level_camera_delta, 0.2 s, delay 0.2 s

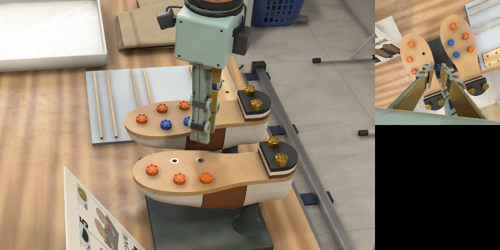R 60 659 839, 0 100 3, 33 -2 94, 20. Base. Camera 1737, 3 62 79, 100 -5 0

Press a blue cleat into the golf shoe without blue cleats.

R497513467497500500489 B500500500
